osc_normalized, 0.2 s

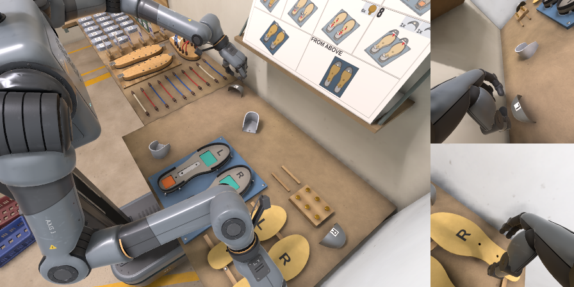R 300 -554 909, 0 0 -100, 5 -100 0, 70, tips 17 3 124, 28 90 125, 6 90 125, -13 40 67. L 653 79 936, 21 5 -98, -37 93 -3, 12, tips 17 -26 107, 26 -66 109, 6 -44 75, -13 -40 66. Base. Camera 199 -577 1529, 27 54 -79, 86 -51 -6

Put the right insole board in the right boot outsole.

[0.030, -0.004, -0.032, 0.000, 0.000, -0.007, -0.47, 0.000, 0.000, 0.000, 0.000, 0.000, 0.000, 0.000, 0.000, 0.000, 0.000, 0.000, 0.000, 0.000, 0.000, 0.000, 0.000, 0.000, 0.000, 0.74, 0.000, 0.000, 0.000, 0.000, 0.000, 0.000, 0.000, 0.000, 0.000, 0.000, 0.000, 0.000, 0.000, 0.000, 0.000]
